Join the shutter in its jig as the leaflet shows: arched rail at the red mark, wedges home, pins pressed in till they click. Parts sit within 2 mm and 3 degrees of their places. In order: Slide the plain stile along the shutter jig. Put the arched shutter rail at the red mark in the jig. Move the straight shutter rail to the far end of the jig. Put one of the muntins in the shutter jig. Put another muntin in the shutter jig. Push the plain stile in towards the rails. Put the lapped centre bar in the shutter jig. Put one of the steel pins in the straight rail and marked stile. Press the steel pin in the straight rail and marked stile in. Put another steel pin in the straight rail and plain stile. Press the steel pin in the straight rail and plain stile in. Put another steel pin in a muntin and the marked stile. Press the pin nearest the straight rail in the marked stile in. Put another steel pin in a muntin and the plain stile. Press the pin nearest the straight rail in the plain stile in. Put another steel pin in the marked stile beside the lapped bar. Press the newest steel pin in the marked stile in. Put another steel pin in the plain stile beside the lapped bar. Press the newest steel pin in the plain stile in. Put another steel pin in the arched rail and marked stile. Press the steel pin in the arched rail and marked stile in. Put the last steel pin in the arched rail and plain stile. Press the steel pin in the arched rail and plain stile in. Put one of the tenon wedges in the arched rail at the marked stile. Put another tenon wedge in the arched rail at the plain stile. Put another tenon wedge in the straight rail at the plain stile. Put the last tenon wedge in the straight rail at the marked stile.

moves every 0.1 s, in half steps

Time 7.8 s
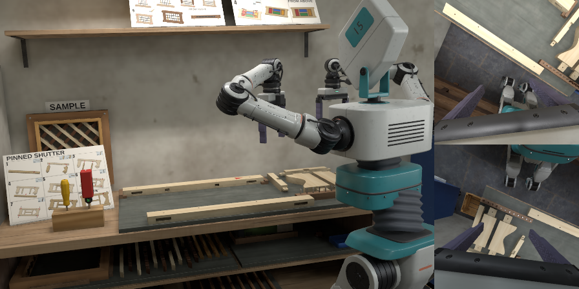C511 R621572711500600500411500453128e695516707 L546570646501600500556499583128e510524586

L388520461499454502500e482556429
L391520455499452502500e487556431
L395520451498454504500e494550435
L408518451498458504500
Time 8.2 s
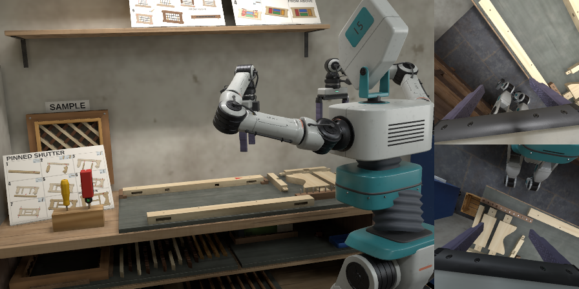C511 R621571711500600500411500453128e695516707 L523575636501600500524500597128e507537571

L424516456499464502500
L441514462499472502500e505528462
L453510468499478502500e508512466
L469504478501484503500e507504477
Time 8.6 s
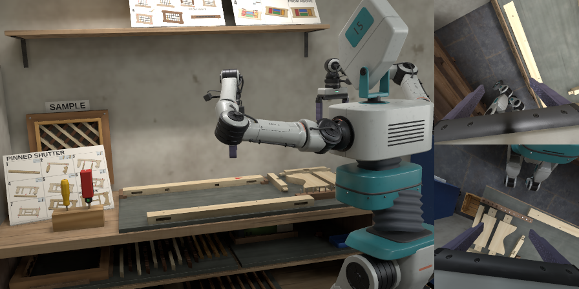C511 R621571711500600500411500453128e695516707 L510577628501600500504500600128e508543561

L481502489501490503500
L491502496499496502500
hold
hold
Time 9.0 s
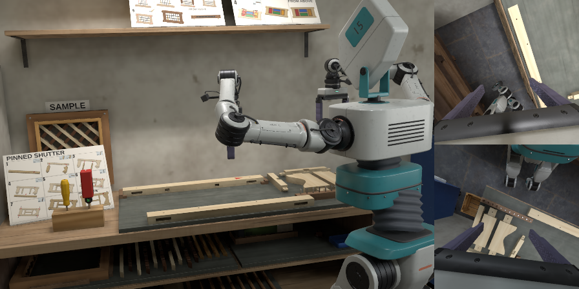C511 R621572711500600500411500454128e695515707 L509578627500600500501500600128e509544560

hold
B500500503
B500500511
B500500523
R498500499 L501500498 B500500536
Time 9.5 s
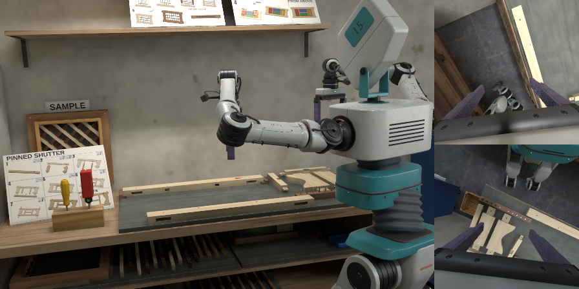C511 R617572711500600500413500450128e692515709 L508578623500600500498500600128e510544555

L499500497 B500500547
R498500499 L499500497 B500500555
B500500563
R498500499 B500500569
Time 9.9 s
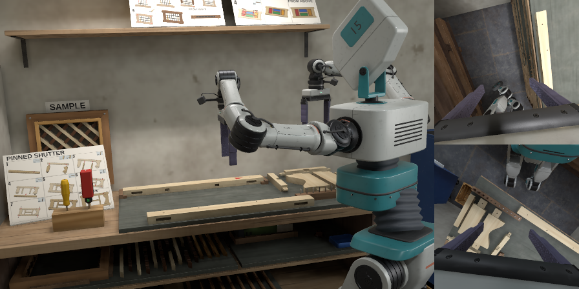C511 R600572705500600500423500437128e673515716 L507578600500600500481500598128e520544534

B500500573
L500500497 B500500575
B500500575
L500500500 B500500573
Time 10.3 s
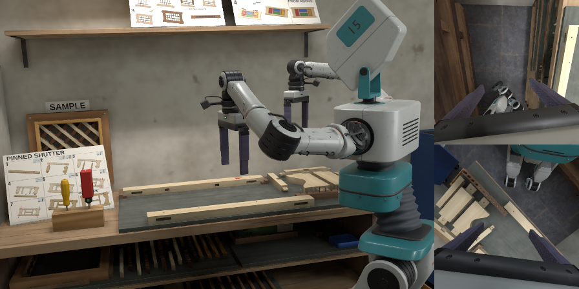C511 R577572693500600500439500421128e646515721 L511578570500600500459500591128e539545509

B500500569
B500500562
B500500554
B500500545
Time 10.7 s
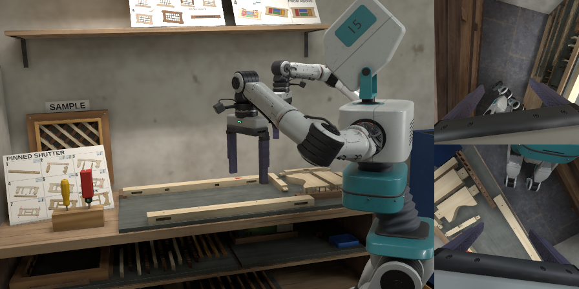C511 R561572679500600500455500410128e623515720 L520578545500600500442499582128e559545491

R501500502 L501500502 B500500534
L499500503 B500500522
B500500510
R501500502 L499500503
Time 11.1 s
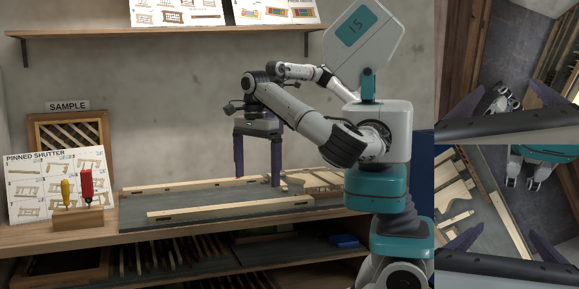C511 R555572673500600500462500407128e615515718 L524578537500600500436499577128e568544485

hold
hold
hold
E499500
E486503
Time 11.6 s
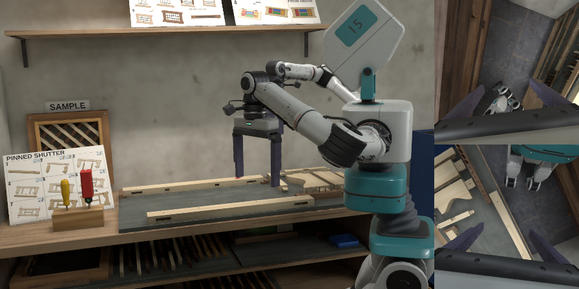C511 R556572674500600500462500407128e615515718 L524578537500600500436500577128e567544485

E459508
E431513
E416515
E424514
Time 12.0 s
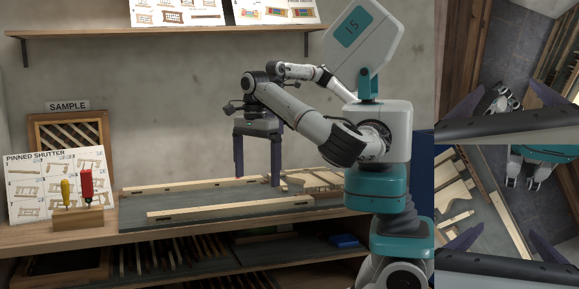C511 R556572674500600500462500407128e615515718 L524578537500600500437500577128e567544485

E451509
hold
hold
hold
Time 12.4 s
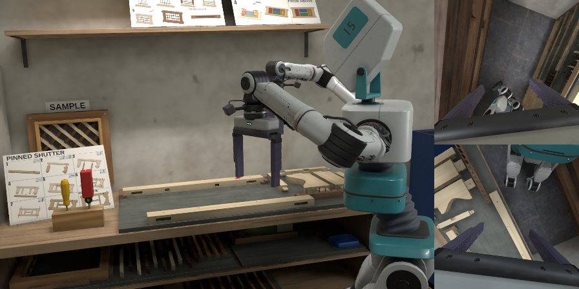C511 R556572674500600500462500407128e615515718 L524578537500600500437500577128e567544485

hold
hold
hold
R496504499500506500460
R490512499500514503460
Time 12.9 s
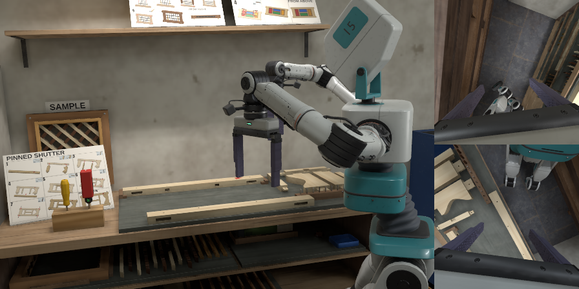C511 R555572673500600500459500409124e615515718 L524578537500600500436500577128e567544485

R483522498499526504460
R476532497497538506460
R466542496495550509478
R462548494493560510500
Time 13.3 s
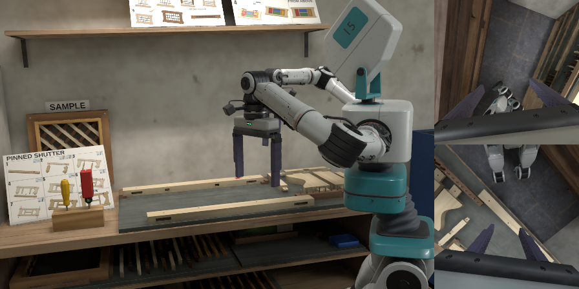C511 R549580673494600499432495427070e613517718 L524578537500600500436500577128e567544485

R459552495493564510500e490504496
R457554493492564509500e488504495
R457552493490564510500e487508496
R457552493488564510500e487510496
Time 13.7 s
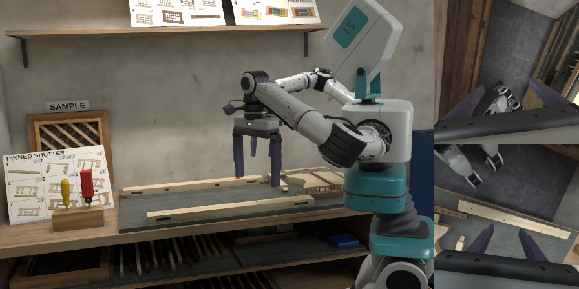C511 R539592671486599497406486468070e610519717 L524578537500600500436500577128e567544485

R459552495488564510500
R459552495486564509500
R459552492483562509500
R457552493483562509500
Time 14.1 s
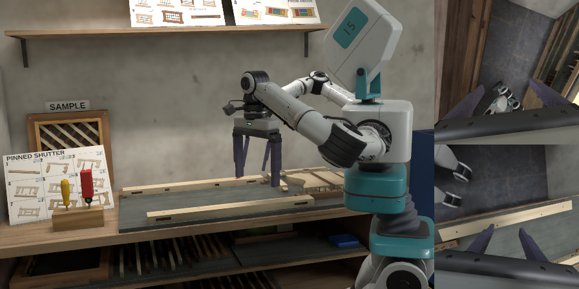C511 R530604670478597495404479517070e606522716 L524578537500600500436500577128e567544485

R459552495482562508500
R459552495482562508500e478512488
R459552495479564508500e477512487
R457550493479562508500e477518487
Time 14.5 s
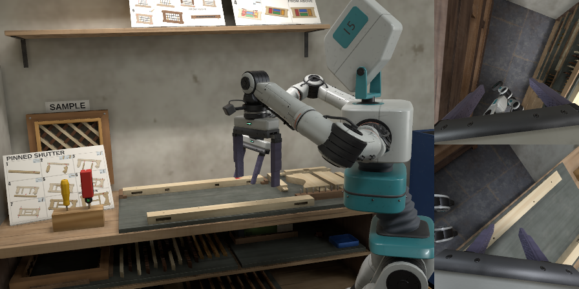C511 R521615668470595493425481563070e601525713 L524578537500600500437500577128e567544485

R457552493478560507500e475522485
R459552495475560507500
R463550496478554507500
R469546496479546505500e479534494
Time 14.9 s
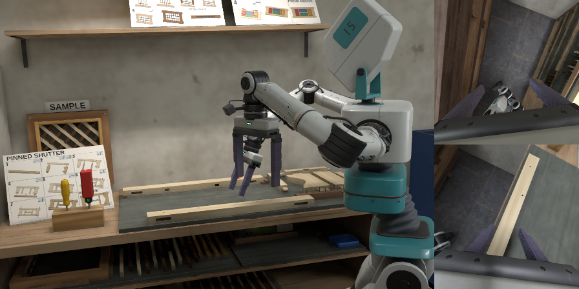C511 R512627667463592491458492591070e595531710 L524578537500600500436500577128e567544485

R474542495482538505500e485540502
R480536498486530503500e489532500
R487528499492518503500
R493520499496508502500
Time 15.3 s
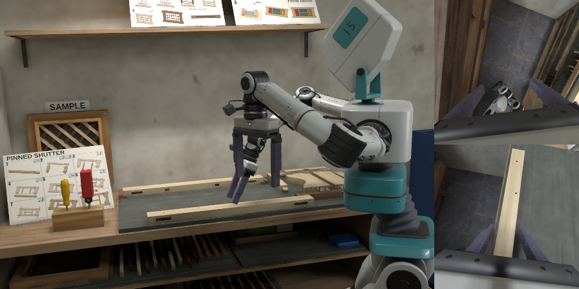C511 R509634666459591490477500597070e592538710 L524578537500600500436500577128e567544485

R497510500
R500504500
hold
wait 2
R501508501
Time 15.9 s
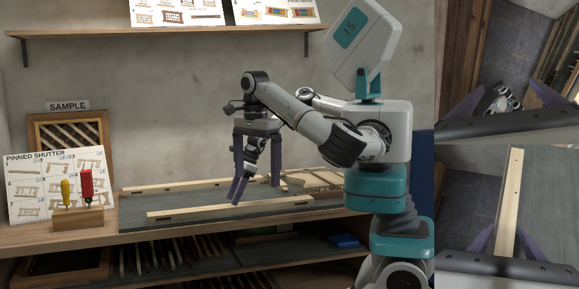C511 R508635667459591490477500597070e592538710 L524578537500600500436500577128e567544485

R503520503
R503532503500502500500e496526504
R500538503e496538507
R499532501e496532504
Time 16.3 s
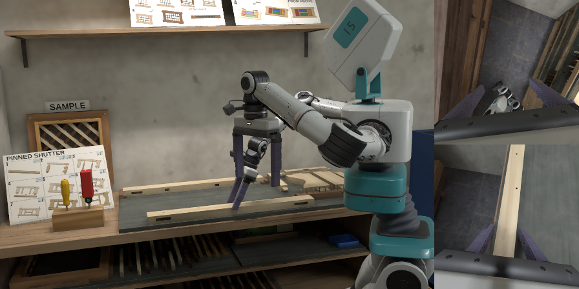C511 R509641667459591491478500598070e591544710 L524578537500600500437500577128e567544485

R500520500
hold
R500502500
hold
R500500500500500500460
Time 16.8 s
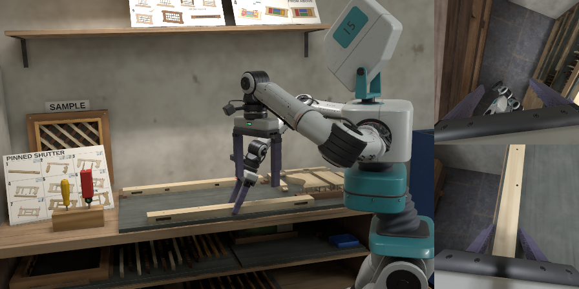C511 R509644667459591491478500598070e590546710 L524578537500600500437500577128e567544485

R500500500500500500460
R500500500500500500460
hold
R500500500500500500460
R500500500500500500490
R500500500500500500490
R500500500500500500490
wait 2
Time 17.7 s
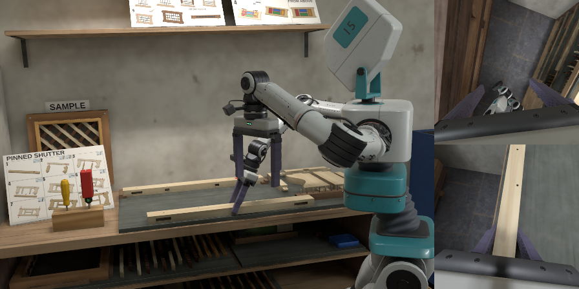C511 R509644667459591490478500597054e590546710 L524578537500600500437500577128e567544485

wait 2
R496494499
R488490495
R468488484
R449490475
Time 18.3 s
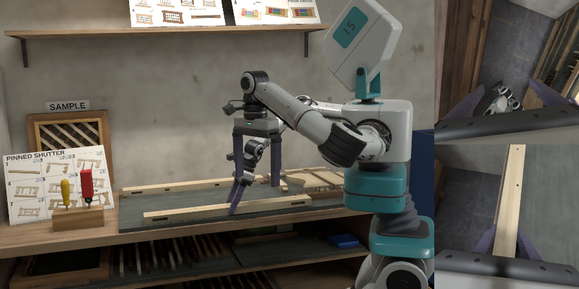C511 R504643665460591491478500598054e589547708 L524578537500600500437500577128e567544485

R435494470
R431490469
R441490470
R454492479
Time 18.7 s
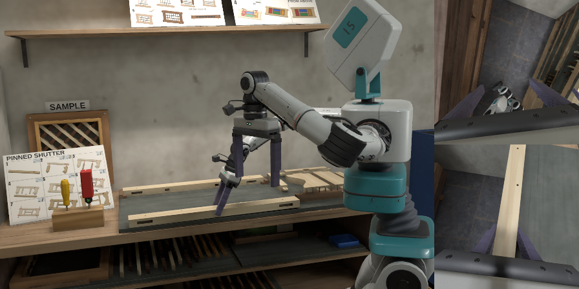C511 R491643658460591491478500597054e581553697 L524578537500600500436500577128e567544485

R471500490
R486502495500502503500
R496502499
R499498499500500503500
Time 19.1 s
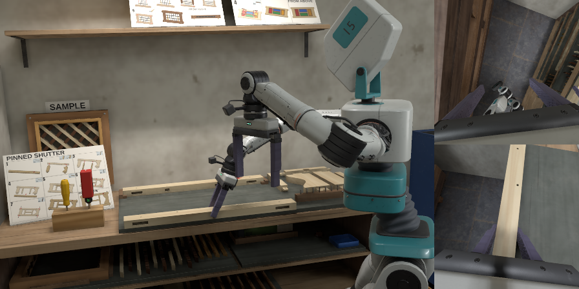C511 R488644657459591491478500598054e579556693 L524578537500600500437500577128e567544485

hold
hold
R500496500
R500500500500500500516
hold
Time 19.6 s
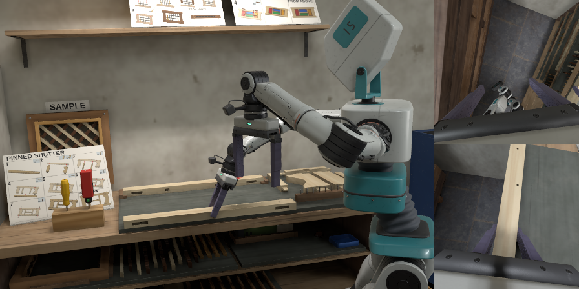C511 R488644657459591491478500598054e579556693 L524578537500600500436500577128e567544485

hold
hold
hold
hold
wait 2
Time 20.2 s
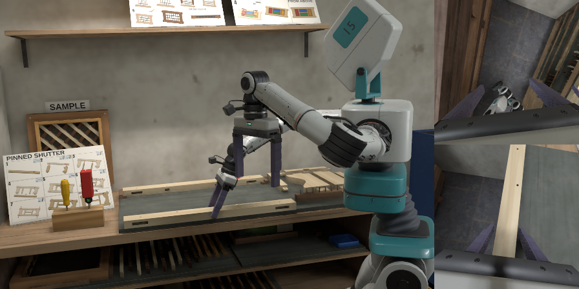C511 R488644657459591491478500598070e579556693 L524578537500600500436500577128e567544485

R500490500
R500476500
R501460501
R504452504500502500523
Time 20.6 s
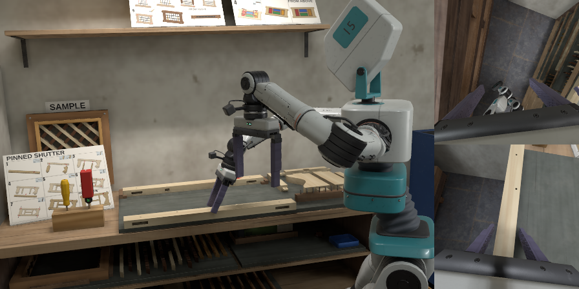C511 R488637657459591491479500598070e580553694 L524578537500600500436500577128e567544485

R523458519500508497500
R545468536500518494500
R570482557498526493500
R588492570500532492500e546448559
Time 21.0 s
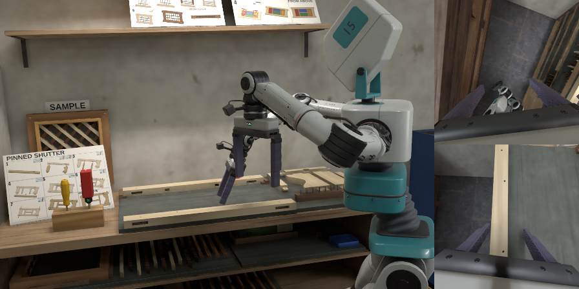C511 R500632667461592497494501600093e585544702 L524578537500600500436500577128e567544485

R596500578500536492500e552448556
R599504581500538492500e555462556
R602504581500538492500e562482563
R602504581501538493500e566496564
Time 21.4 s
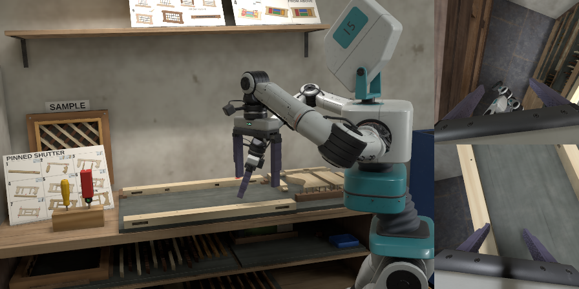C511 R522632684466594507522501597093e598535716 L524578537500600500436500577128e567544485

R599504581503538494500e571512565
R599504581503540494500e575514561
R601504582503540494500e583518558
R601504582504538496500e586524552
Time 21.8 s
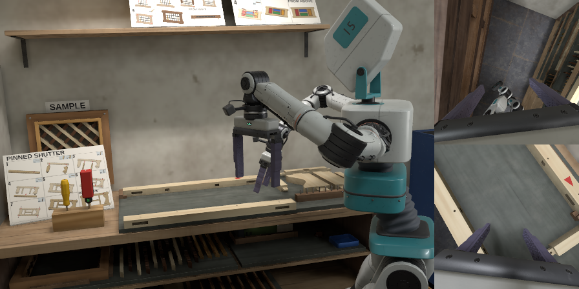C511 R544632702472595517550499587093e616538730 L524578537500600500436500577128e567544485

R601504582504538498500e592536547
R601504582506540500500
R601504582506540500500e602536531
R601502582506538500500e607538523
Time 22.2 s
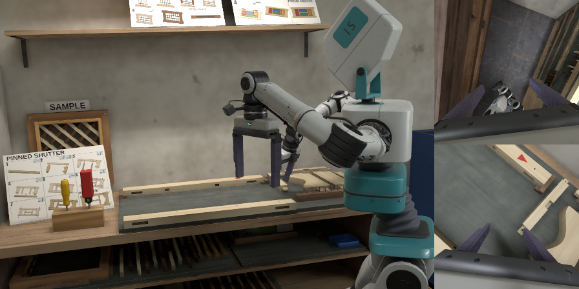C511 R566633720478594527573497568093e638545739 L524578537500600500436500577128e567544485

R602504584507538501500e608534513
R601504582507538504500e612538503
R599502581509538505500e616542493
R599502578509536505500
